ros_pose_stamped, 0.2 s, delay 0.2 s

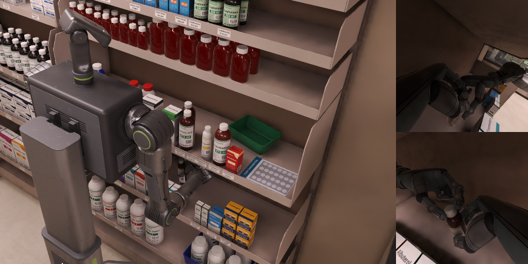R 539 -70 832, -13 65 -75, 99 17 -2, 34, tips 18 27 148, 29 79 149, 7 79 148, -11 48 71, -25 48 64. L 540 -51 901, -44 -74 -51, -81 57 -13, 18, tips 18 -36 147, 28 -72 149, 8 -72 148, -12 -51 67, -26 -50 61. Camera -712 -930 2189, 68 43 -59, 56 -83 4
right_pose: {position: {x: 0.5388, y: -0.0700, z: 0.8322}, orientation: {x: -0.605, y: -0.713, z: -0.221, w: 0.276}}
right_gripper: {position: 0.0343}
right_thumb: {thumb_x: 0.0178, thumb_y: 0.0272, thumb_z: 0.1478}
right_index: {index_x: 0.0289, index_y: 0.0792, index_z: 0.1494}
right_middle: {middle_x: 0.0071, middle_y: 0.0795, middle_z: 0.1485}
right_ring: {ring_x: -0.0113, ring_y: 0.0479, ring_z: 0.0713}
right_little: {little_x: -0.0250, little_y: 0.0478, little_z: 0.0643}
left_pose: {position: {x: 0.5402, y: -0.0510, z: 0.9012}, orientation: {x: 0.373, y: -0.784, z: 0.277, w: 0.411}}
left_gripper: {position: 0.0183}
left_thumb: {thumb_x: 0.0181, thumb_y: -0.0359, thumb_z: 0.1474}
left_index: {index_x: 0.0279, index_y: -0.0719, index_z: 0.1493}
left_middle: {middle_x: 0.0079, middle_y: -0.0722, middle_z: 0.1484}
left_ring: {ring_x: -0.0119, ring_y: -0.0509, ring_z: 0.0666}
left_little: {little_x: -0.0260, little_y: -0.0495, little_z: 0.0606}

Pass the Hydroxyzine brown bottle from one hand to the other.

right_pose: {position: {x: 0.5387, y: -0.0699, z: 0.8323}, orientation: {x: -0.605, y: -0.714, z: -0.221, w: 0.276}}
right_gripper: {position: 0.0199}
right_thumb: {thumb_x: 0.0197, thumb_y: 0.0479, thumb_z: 0.1426}
right_index: {index_x: 0.0272, index_y: 0.0672, index_z: 0.1462}
right_middle: {middle_x: 0.0068, middle_y: 0.0712, middle_z: 0.1454}
right_ring: {ring_x: -0.0119, ring_y: 0.0509, ring_z: 0.0663}
right_little: {little_x: -0.0252, little_y: 0.0488, little_z: 0.0608}
left_pose: {position: {x: 0.5402, y: -0.0509, z: 0.9014}, orientation: {x: 0.373, y: -0.784, z: 0.277, w: 0.411}}
left_gripper: {position: 0.0201}
left_thumb: {thumb_x: 0.0180, thumb_y: -0.0348, thumb_z: 0.1475}
left_index: {index_x: 0.0279, index_y: -0.0731, index_z: 0.1495}
left_middle: {middle_x: 0.0078, middle_y: -0.0733, middle_z: 0.1484}
left_ring: {ring_x: -0.0120, ring_y: -0.0512, ring_z: 0.0663}
left_little: {little_x: -0.0252, little_y: -0.0487, little_z: 0.0610}
